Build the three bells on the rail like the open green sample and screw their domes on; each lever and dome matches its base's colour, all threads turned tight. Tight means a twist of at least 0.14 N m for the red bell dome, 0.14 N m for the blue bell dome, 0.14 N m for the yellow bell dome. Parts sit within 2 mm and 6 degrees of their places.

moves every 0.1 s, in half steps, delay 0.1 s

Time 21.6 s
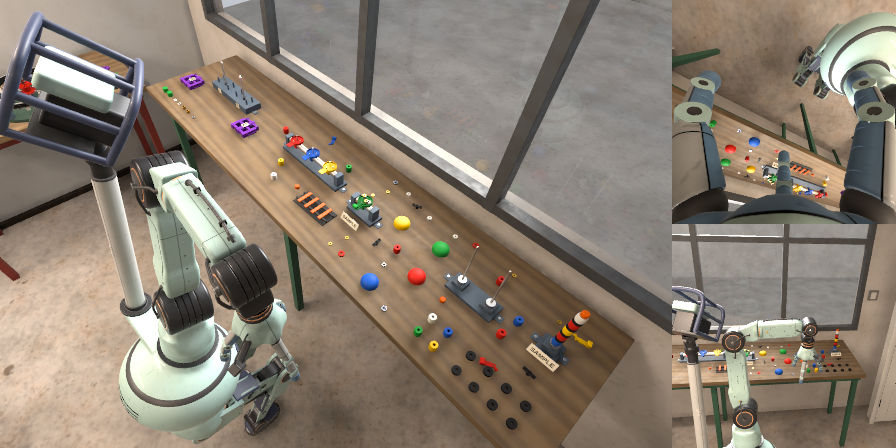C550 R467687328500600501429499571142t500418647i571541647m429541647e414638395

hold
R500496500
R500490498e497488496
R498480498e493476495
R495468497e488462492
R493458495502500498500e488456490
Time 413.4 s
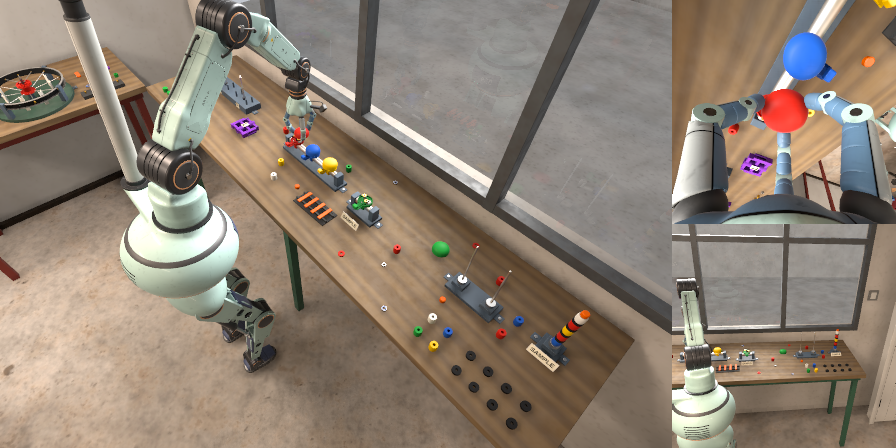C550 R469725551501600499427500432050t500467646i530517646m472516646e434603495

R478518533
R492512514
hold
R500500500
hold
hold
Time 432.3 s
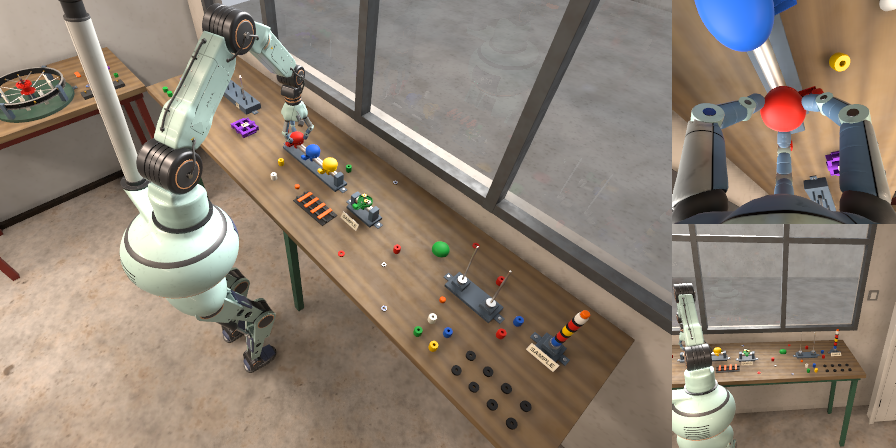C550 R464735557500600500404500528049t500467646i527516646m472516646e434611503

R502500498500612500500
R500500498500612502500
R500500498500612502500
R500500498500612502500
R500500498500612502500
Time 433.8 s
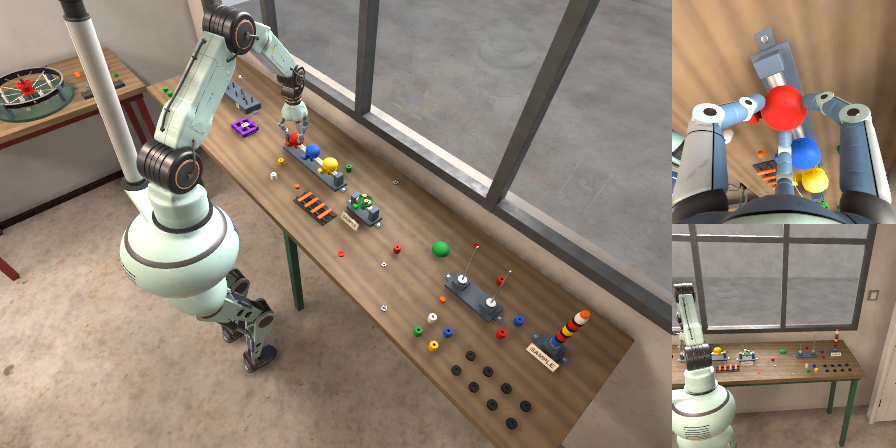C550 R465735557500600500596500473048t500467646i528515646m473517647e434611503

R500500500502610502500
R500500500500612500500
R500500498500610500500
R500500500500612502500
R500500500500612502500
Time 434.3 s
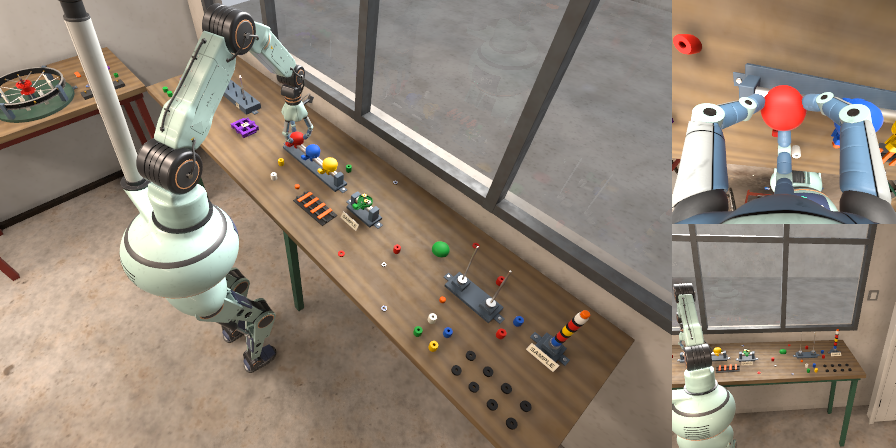C550 R465735557500600500515500401048t500467646i527516646m473516647e434611503

R500500500500604500500
R500500500500566500500
Rm513494495
R500500500500504500500
hold
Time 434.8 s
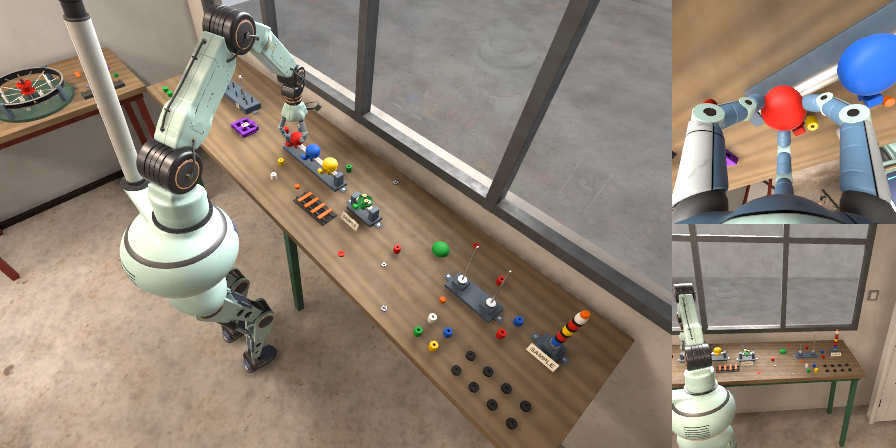C550 R465735557500600500466500406048t500467646i527516646m473516647e434611503

hold
R500494498t500506498i490496497m510495497
R500488498500492500500t500502499i497499499m503498499
R500490500500454500500t500499500i501501500m499501500
R500496500500412498500t500496500i505502500m496503500
R500500500500392498500t500493501i507503501m493504501
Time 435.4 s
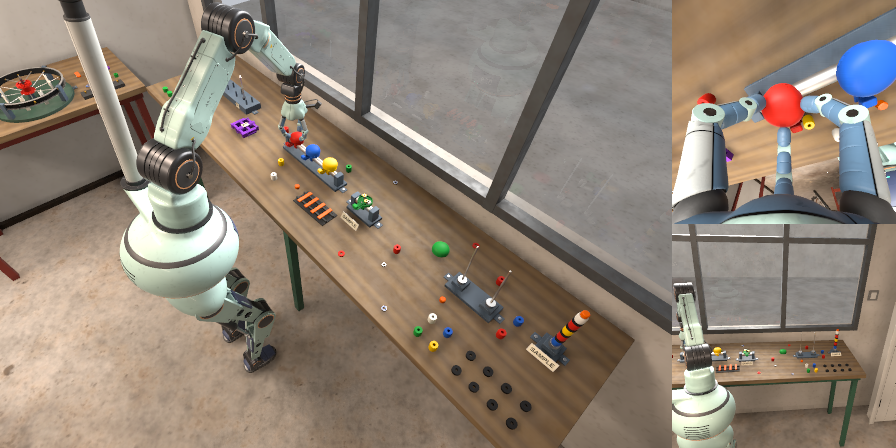C550 R464734557500600500479500402045t500468646i525516645m474515646e434610502

R500500500500388500500i507503501m493504501
R500500500500388500500
R500500500500390498500t500498500m497501500
R500500500500388498500i502501500
R500500500500388500500
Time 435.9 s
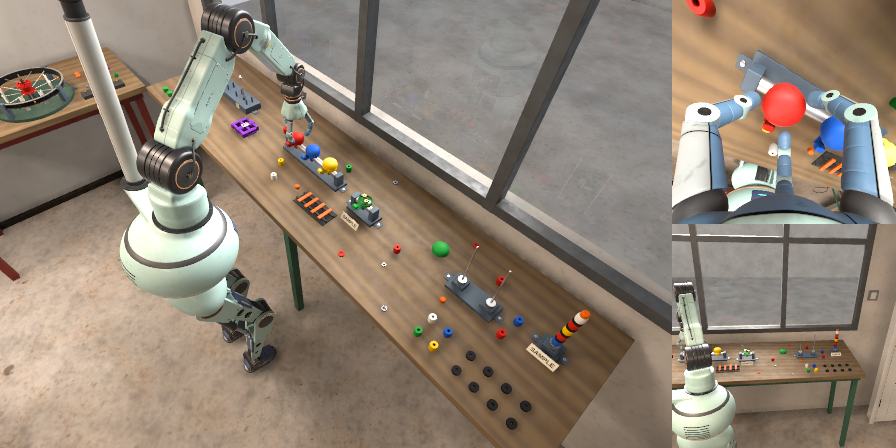C550 R464733557501600500580500440061t500461646i533519647m466520647e433610502

R500500500500390500500
R500500500500388498500
R500500500500388498500
R500500500498388498500
R500500500498390498500
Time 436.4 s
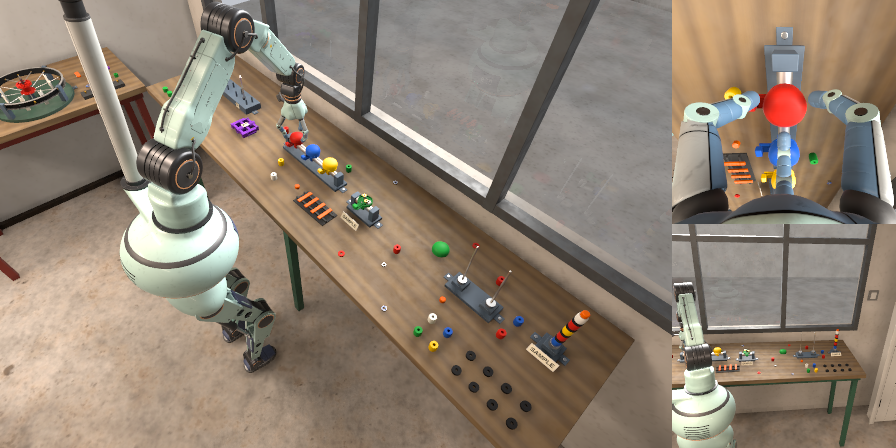C550 R464733557500600500592500539063t500461646i534520647m466520647e433610502

R500500500500388500500
R500500500500388500500
R500500500500388498500
R500500500500388498500
R500500500498390498500
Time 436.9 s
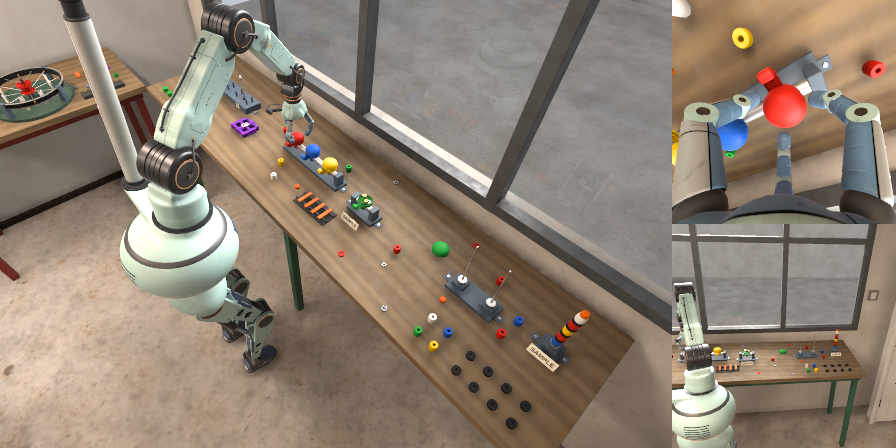C550 R464733557500600500523500597063t500461646i534520647m466520647e433610502

R500500500498390498500
R500500500500388500500
R500500500500388500500
R500500500500390498500
R500500502500390498500
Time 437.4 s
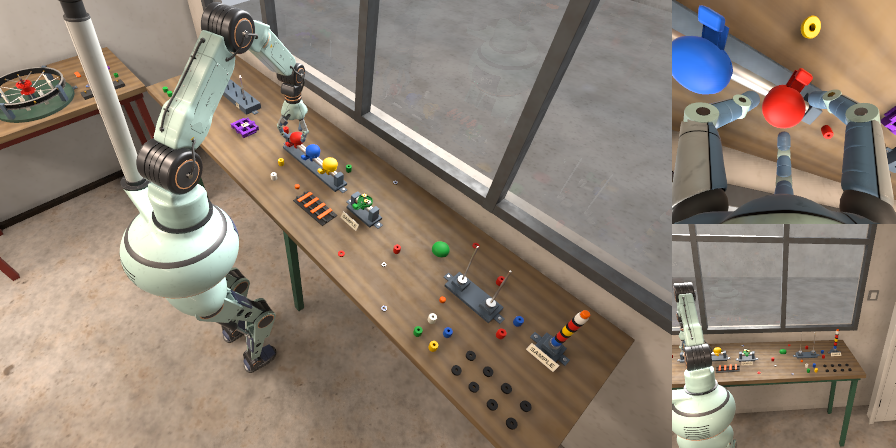C550 R464733557500600500427500569063t500461646i534520647m466520647e434610502

R500500500500390498500
R500500500500388498500
R500500500500388498500
R500500500500388498500
R500502500500396500500
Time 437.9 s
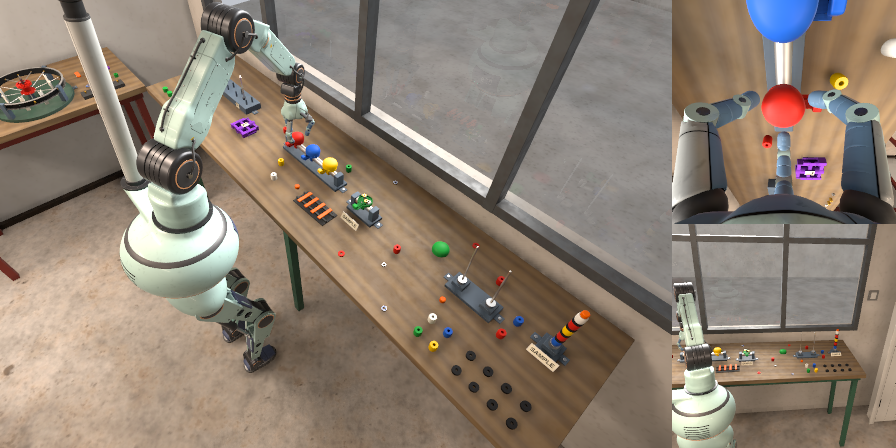C550 R465733557500600500404500472063t500461646i534520647m466520647e433610502

R500506500500436500500
R500512500500476500500
R500510500
hold
hold
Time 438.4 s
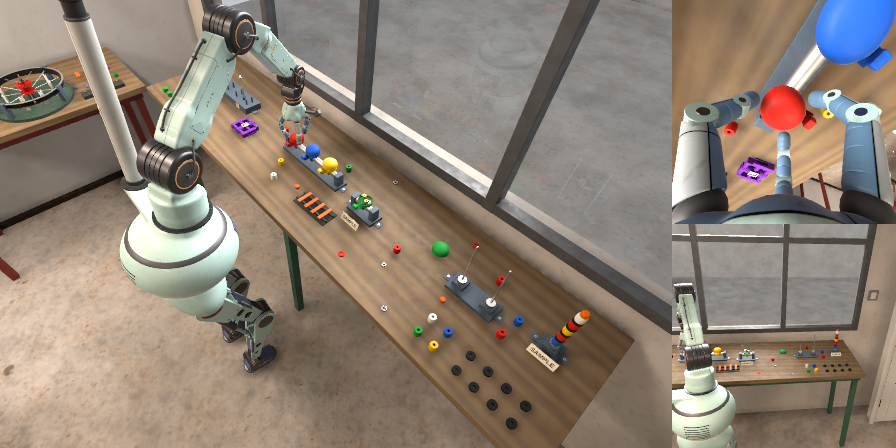C550 R464735557500600500429500429063t500461646i534520647m466520647e434611503

Rt500505500i496498500m505497500
hold
Ri496497500
Rt500505500i496497500m505497500
Ri496497500m505497500
Rt500499500i496498500m501500500
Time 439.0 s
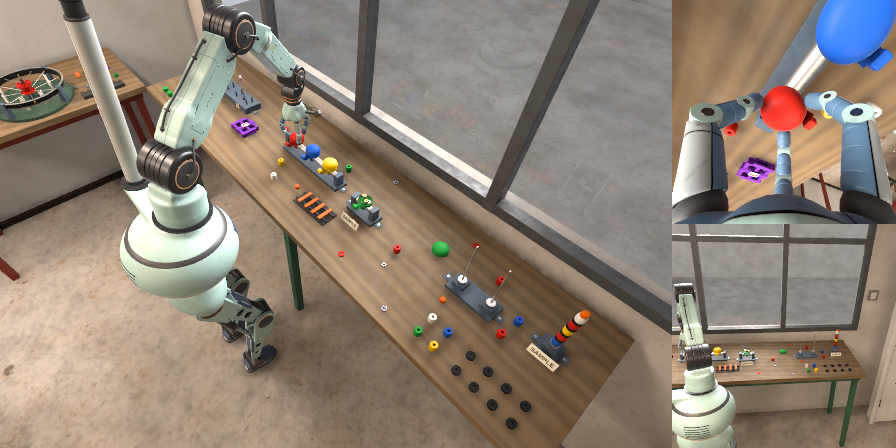C550 R465735557500600500429500429053t500465646i530517646m471517647e434611503

Rt500501500i499500500m502499499
Rt500505498i495497498m507496497
Rt500510498i490495497m512493496
Rt500512496i488493495m514492495
R500500500500508500500t500511497i488493496
R500500500500546500500
R500500500500588500500
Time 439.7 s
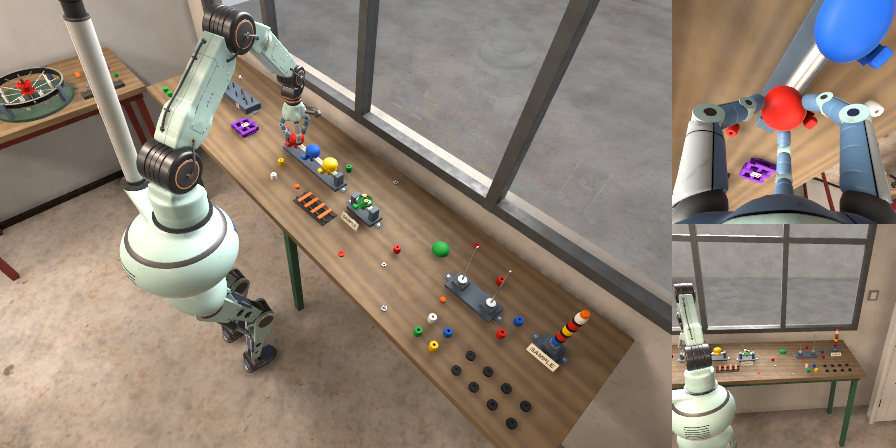C550 R464735557500600500420500441048t500467646i527515646m473516646e434611503

R500500498500608502500
R500500498500612502500
R500500498500612502500
R500500498500610502500
R500500498500612502500
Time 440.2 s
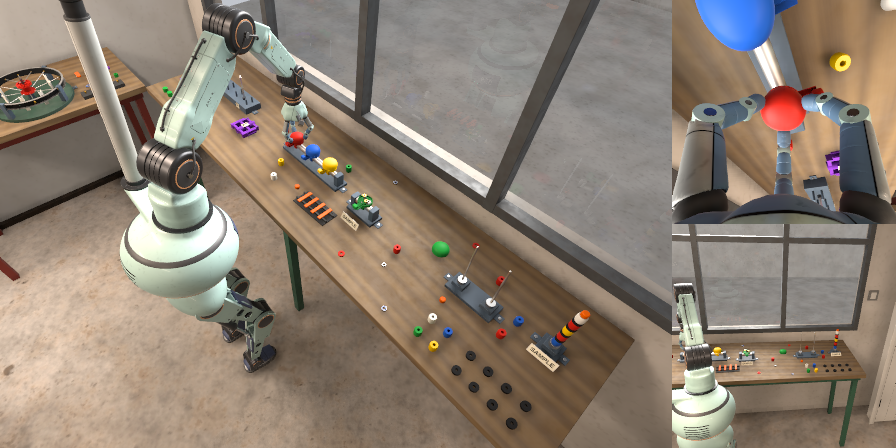C550 R464735557500600501404500527048t500468646i527516646m473516646e434611503

R500500498498614502500
R500500498498612502500
R500500498500612502500
R500500498500610500500
R500500498500612502500
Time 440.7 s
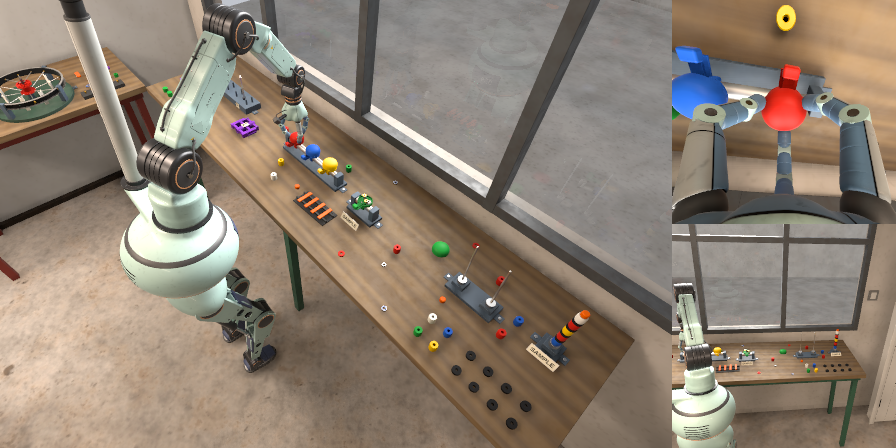C550 R465735557500600500486500599047t500468646i527516646m473517646e434611503

R500502498500612502500m512491495
R500500498500612502500
R498500498500610502500
R500500498500612500500
R500500498500612500500
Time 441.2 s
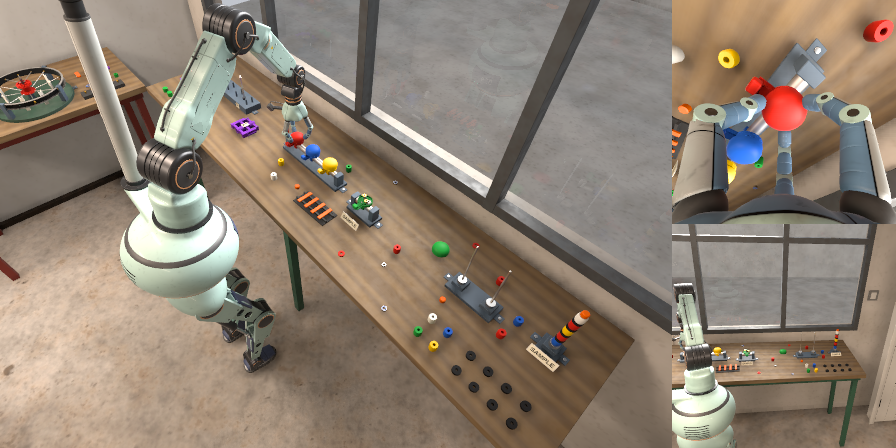C550 R465735557500600500578500562047t500468646i528516646m473516646e434611503

R498500500500614502500
R500500500500612502500
R500502500500612502500
R498502500500612500500
R500500498500612500500i487493495m511492496
